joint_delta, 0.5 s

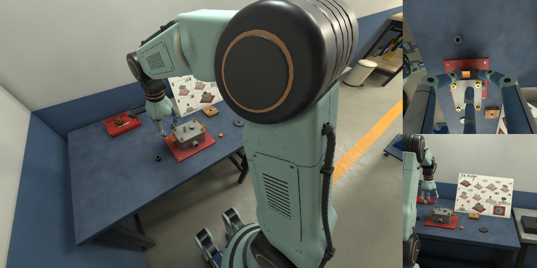R joints -10 10 93 -3 66 44, 456 71 127, -1 -1 -100, 84 -55 0, 35, tips 0 -25 147, 22 13 147, -22 13 147. Torso joints 157. Camera 47 167 554, 55 -36 -76, -55 -84 0

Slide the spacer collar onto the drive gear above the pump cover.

R422519593488384393501t500500500i500500500m500500500
